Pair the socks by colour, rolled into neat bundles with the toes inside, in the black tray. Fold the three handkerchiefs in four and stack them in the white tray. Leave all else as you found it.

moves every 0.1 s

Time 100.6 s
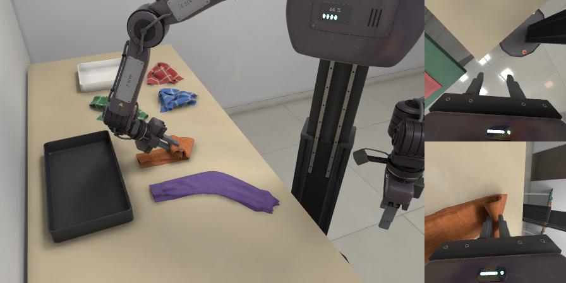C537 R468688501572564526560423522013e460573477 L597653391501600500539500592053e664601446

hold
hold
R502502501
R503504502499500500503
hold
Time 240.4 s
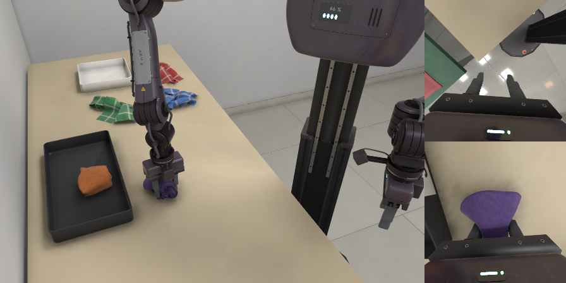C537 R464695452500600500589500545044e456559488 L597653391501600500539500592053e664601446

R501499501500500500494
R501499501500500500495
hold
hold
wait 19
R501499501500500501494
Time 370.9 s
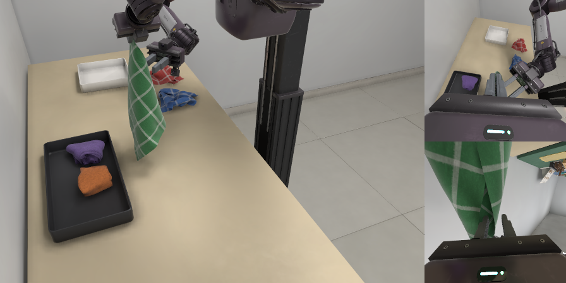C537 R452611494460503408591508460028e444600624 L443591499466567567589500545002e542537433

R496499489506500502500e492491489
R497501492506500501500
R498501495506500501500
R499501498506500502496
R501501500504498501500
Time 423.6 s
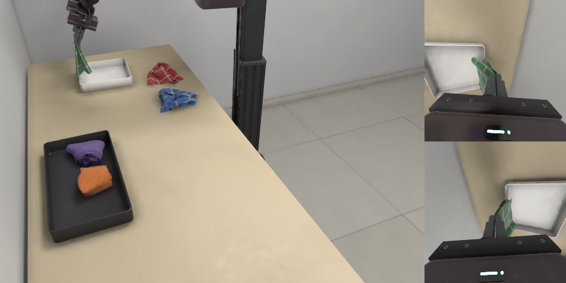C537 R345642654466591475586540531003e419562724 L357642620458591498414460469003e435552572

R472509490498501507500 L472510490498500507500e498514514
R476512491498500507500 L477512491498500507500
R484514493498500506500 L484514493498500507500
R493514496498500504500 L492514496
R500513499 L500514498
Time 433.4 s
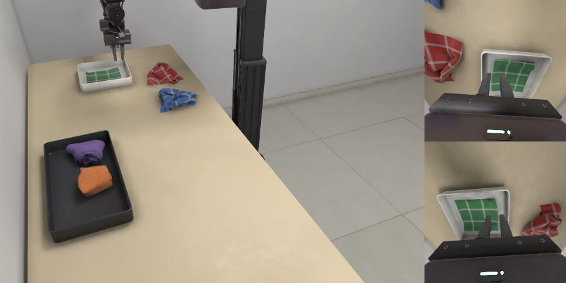C537 R383666667499599486594505533019e424569732 L395666633491599509406494467020e436566568

B500533535
B500544547
B500547551
B500541545
B500528530
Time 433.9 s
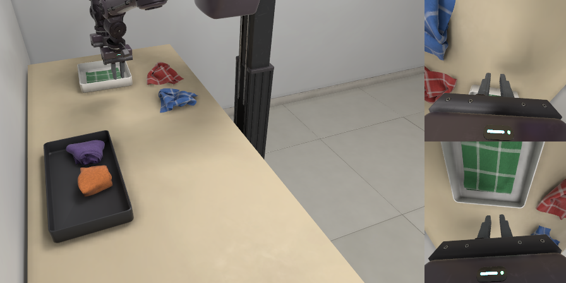C537 R387665618501599488587505550019e415569694 L405666586489599509413495451020e455565534

hold
hold
hold
hold
hold
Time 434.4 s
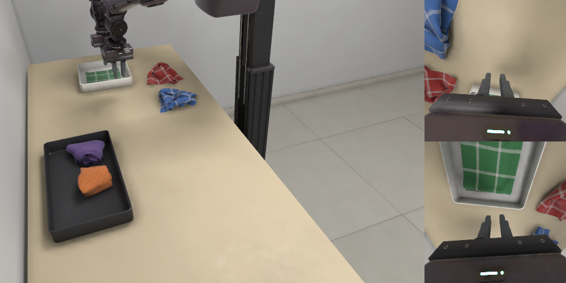C537 R386666622502599486587505549019e415569692 L404666590489599507413494451020e457566532

hold
hold
hold
hold
hold
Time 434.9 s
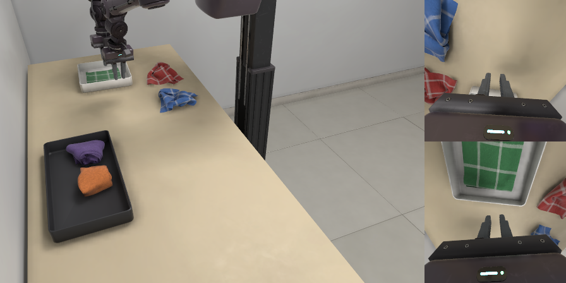C537 R387666620502599487587505550019e415569691 L405666588489599508413494450020e457566531

R503498500497500498503 L506501498499508500500
R506497498494501497500 L512503494499515500500
R507497499493501497500 L515503493499517500500
R507497500493501496500 L515503495499518500503
R507496501493501496500 L514503495499518501500
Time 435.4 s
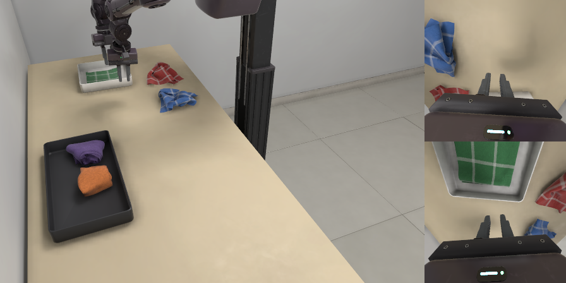C537 R389665620507597476588505548022e418570696 L411667586491599509403494477020e458564529

R506496501493501496500 L513504495499518501500
R506497501493501496500 L513504495498517500500
R507497501493501496500 L514504495498517500500e500493500
R507497500493501496500 L514503495499518500500
R506496500493501497503 L514503495499518500500
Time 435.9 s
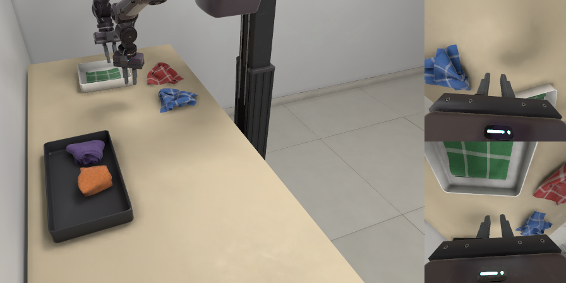C537 R392663620514592463589505545022e421570703 L417670583494599508401493511023e459561526

R506497500493501497500 L514504494498517500500
R506496500493501496500 L513503495499517500503
R506496501493501496500 L513503495499518500500
R506496501493501496500 L514503495499518500504
R507496501493501496500 L514504495498517500500
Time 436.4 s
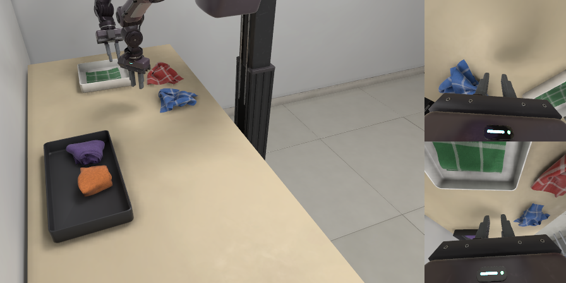C537 R394662621519585452590504543025e425571708 L424672581496600508409494541027e460559525

R506496500493501497500 L513503495498517500500
R506497500493500496500 L514503495499518500500e499493503
R506496501493501496503 L514504495499518500500
R506496501493501496500 L513504494499517501500
R506496501493501497500 L513503494499517501503e502502496
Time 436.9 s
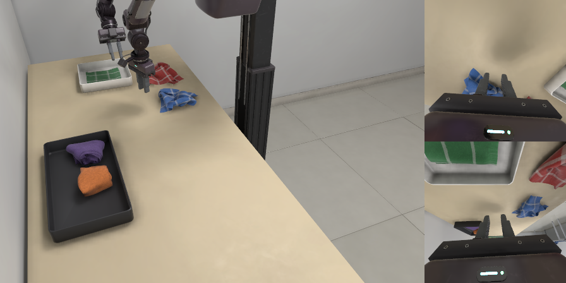C537 R397660621525575439591503541026e428572712 L431674578498600506430495572027e460556525

R506496500493501497500 L514503495499517500500e503508494
R507496500493501496500 L514504495498517500504e503510493
R506496501493501496500 L514504495498518500500e503509493
R506496501493501496500 L512503494499518500500e503508494
R506496501493501496500e501502501 L513503495499517500500e504509493
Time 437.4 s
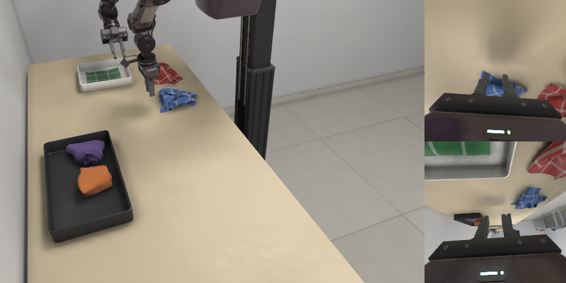C537 R400658622529565429592502539028e431574715 L438677575500600503458497591031e462559521

R505495501493501497500e502500501 L514504495498517500500e503510492
R506496501493501497500e501501501 L514504495499518500500e502506495
R506496501493501496503 L513504495499518500503e503504495
R506496501493501496500 L512503494498517501500e502503497
R505496501493501497500 L512503495498516500500e502503496
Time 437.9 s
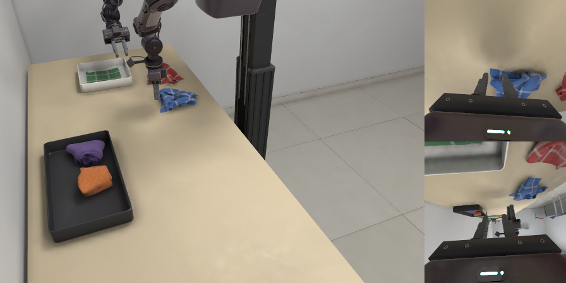C537 R402656623531553422593500537030e434574717 L444679573500600500488500599031e464563518

R504497501496500498500 L508502497499510500500
R503498500499500499500
hold
hold
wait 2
L501510503501500496497
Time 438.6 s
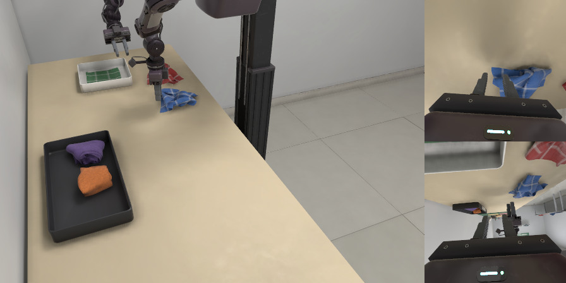C537 R403656623532550420593500537031e434574717 L446679572500600499497501600034e464563518

L501521506501500492496e495522512
L501523505500500491500
L502519503500500492500
L503516501
L504513500500500499500e502515503
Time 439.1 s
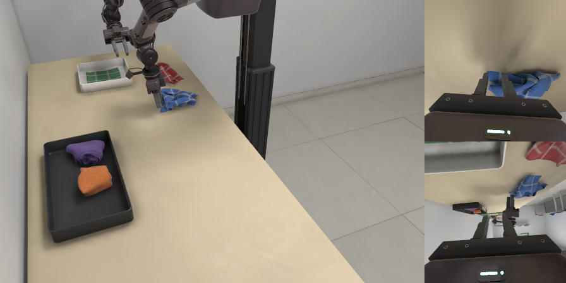C537 R402656623532550420593500537031e434574717 L446690575514599500497500600030e462573524

R502499499 L506510500e504515499
L507508499e504512498
L504504499e503506498
hold
hold
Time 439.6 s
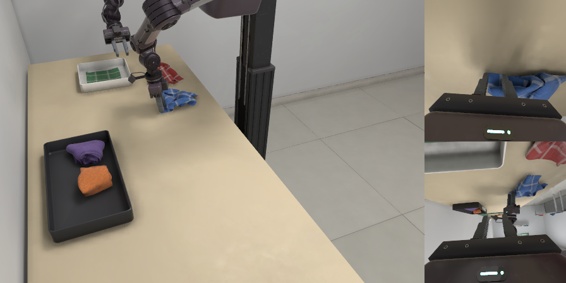C537 R403656623532550420593500537031e434574717 L448694575514599500497500600030e464578523

hold
L502501500
L502502499
L501503499
L501503499
